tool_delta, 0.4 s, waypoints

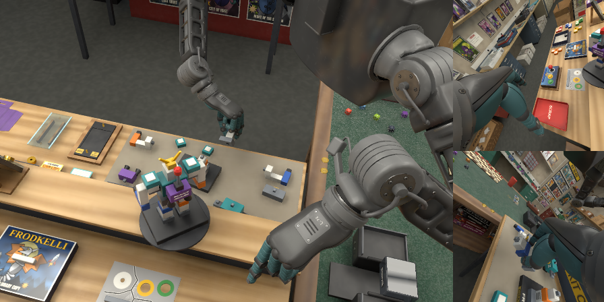R 66 877 840, 12 95 -29, 87 -24 -42, 10, tips 15 28 124, 15 61 126, 7 45 63, -10 43 56. L 123 581 283, 0 100 0, 89 0 46, 72, tips 15 12 123, 15 -105 124, 6 -43 75, -10 -40 67. Base. Camera 979, 4 75 66, 100 -6 0

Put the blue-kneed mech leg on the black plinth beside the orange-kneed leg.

R500463471493524548490t502518495i503482494m500500501r500499501 L500500500500500500500t500500500i500500500m500500499r500500500 B500500500
